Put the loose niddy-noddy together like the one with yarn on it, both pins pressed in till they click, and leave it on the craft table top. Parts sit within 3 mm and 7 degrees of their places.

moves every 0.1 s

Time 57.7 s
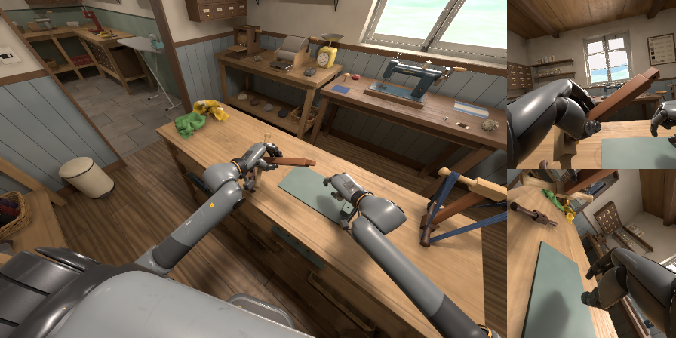C548 R577632346511586550461457582014t517525624i525568625m506543574r487540567e608603218 L521604357574561528476563426018t516471623i525437625m506437625r486437621e423620263

R528502495506494483500 L498495506514500514500
R527502495506494484500 L498495505513500514500
R526504495507493484500 L498495505513500514500
R526507496507493483500 L498495505513500514500
R525510496506494483500 L497496506513500514500
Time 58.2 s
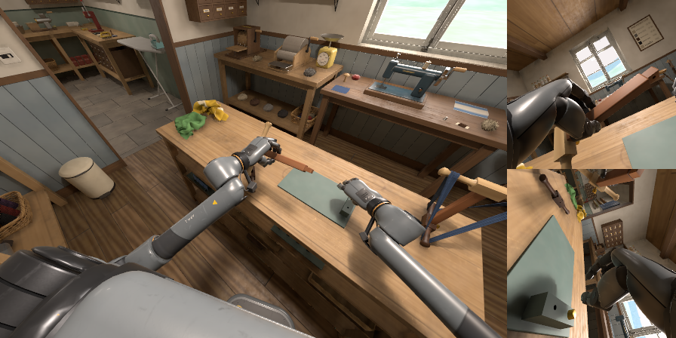C548 R593634344530572563439464570014t517525624i525568625m506543574r487540567e612597212 L519602361556570545458570443018t516471623i525437625m506437625r486438621e420618270

R522512496506495485500 L496497506513500514500
R518513496505495487500 L495497507513500514500
R514510497503496490500 L494498508513500514500
R509506498502498493500 L493499508513500514500
R504503499 L493499508513500514500
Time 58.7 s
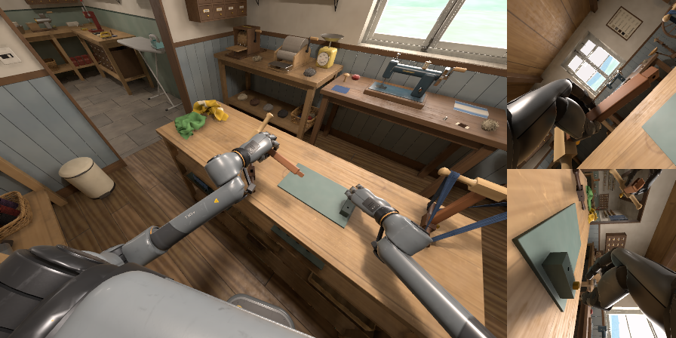C548 R602639343539559570427474563014t517525624i525568625m506543574r487540567e610599208 L516601366537569562439569460018t516471623i525437625m506437625r486438621e417614275

L492499508513500515500
L492499509513500515500
L493499509513500514500
L493499508513500514500
L492500508513500514500
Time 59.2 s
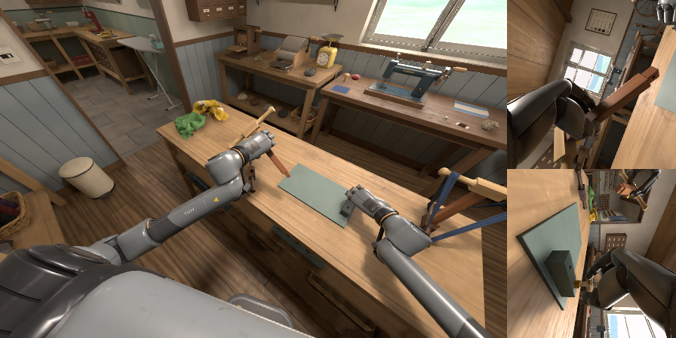C548 R602639343540559571427474563014t517525624i525568625m506543574r487540567e610600208 L511600371519559578422557476018t516471623i525437625m506437625r486438621e413610280

L492500509513500514500
L492500509513500514500
L492500509513500514500
L492500509513501514500
L492502508513500514500
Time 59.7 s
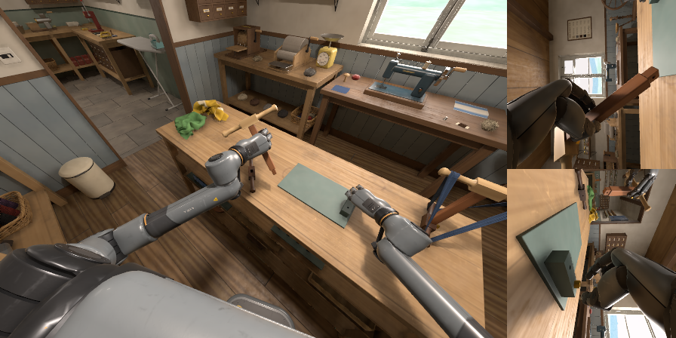C548 R602639343539559571427474563014t517525624i525568625m506543574r487540567e610600208 L506600377506541591409539488018t516471623i525437625m506437625r486438621e410607282

L492505508513500514500
L493509507513500515500
L493513506512500515500
L493516505512500514500
L493516505513501514500
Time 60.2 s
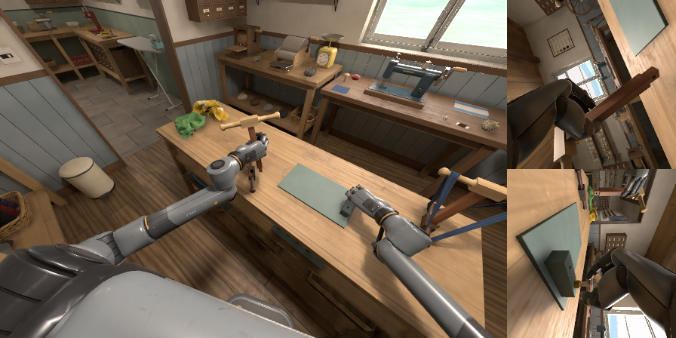C548 R602639343539559570427474563014t517525624i525568625m506543574r487540567e610599208 L502605381497518598401514495018t516471623i525437625m506437625r486438621e410608280

L493515505512501513500
L493513504510500511500
L495510503507500508500
L497507502505500505500
hold
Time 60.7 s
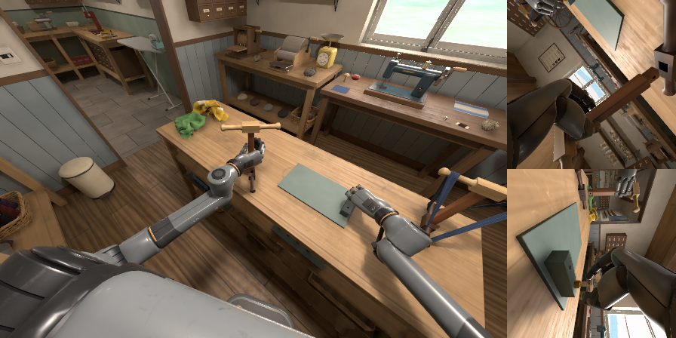C548 R602639343540559570427474563014t517525624i525568625m506543574r487540567e610599208 L499611383496500600400497496018t516471623i525437625m506437625r486438621e415614273

L500501500501500501500
hold
hold
R500501501 L500499499
R499502502 L500500499500499500500
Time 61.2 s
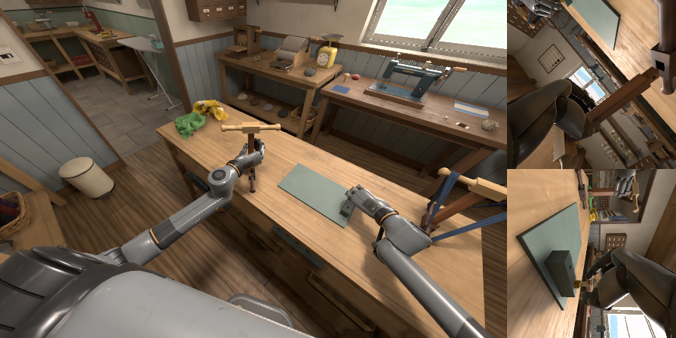C548 R602639343540559570427474563014t517525624i525568625m506543574r487540567e610600208 L499611383496500600400496496018t516471623i525437625m506437625r486438621e415614273

R499503502 L501501499
R499506502 L501501499500499499500
R500508501 L501502499500498499500
R500508500t500503500i500496500 L501504499
R500506500t500505500i499494500 L501505499
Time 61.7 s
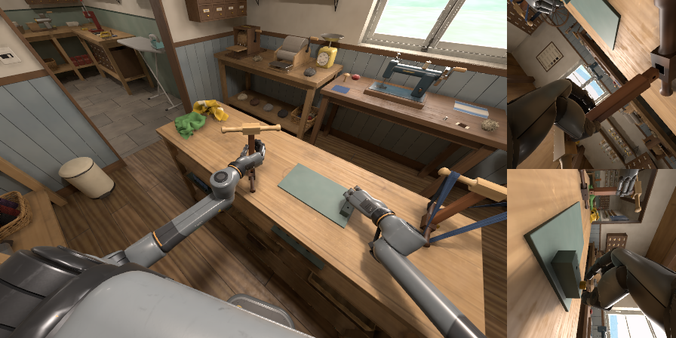C548 R602642344540559571427474563013t517525624i525567625m506543574r487540567e608602209 L499612383494500600400497494018t516471623i525437625m506437625r486438621e418616271

R500504500t500505500 L500505499
Rt500505500i499494500 L500504500
Rt500504500i499494500 L500504500
Rt500504500i499494500
Rt500501500i500498499 L500501499
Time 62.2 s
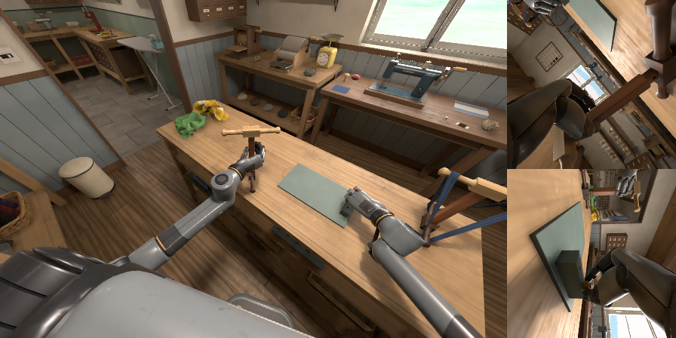C548 R602644344539559571427474563003t516531624i525559626m506543574r487540567e607602210 L499615383494500600400497494018t516471623i525437625m506437625r486438621e420618269

Rt501504499i500495498r500500499
Rt501508497i499491496m500500497r500500497 L500500500t505467486r500507497
hold
Rt501509497m500500497r500500497
Rm500500497r500500497
